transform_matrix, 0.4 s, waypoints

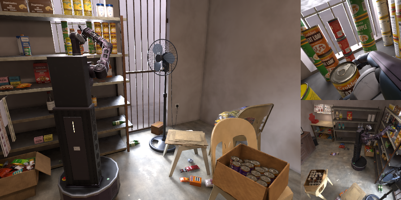R 543 174 1398, 17 87 -46, 98 -19 0, 65, tips 13 1 105, 20 79 105, 5 78 105, -8 34 54, -18 33 48. Base. Camera -1307 -580 1348, 95 2 -30, 2 -100 -1
matrix: 0.092 0.981 0.169 0.543 0.455 -0.192 0.869 0.174 0.886 -0.003 -0.464 1.398; gripper: 0.065; thumb: 0.013 0.001 0.105; index: 0.020 0.079 0.105; middle: 0.005 0.078 0.105; ring: -0.008 0.034 0.054; little: -0.018 0.033 0.048
base: 0.000 0.000 0.000

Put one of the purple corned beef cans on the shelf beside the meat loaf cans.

matrix: 0.092 0.981 0.169 0.540 0.455 -0.192 0.869 0.155 0.886 -0.003 -0.464 1.400; gripper: 0.066; thumb: 0.013 0.000 0.105; middle: 0.005 0.079 0.105; ring: -0.009 0.034 0.054; little: -0.018 0.033 0.049
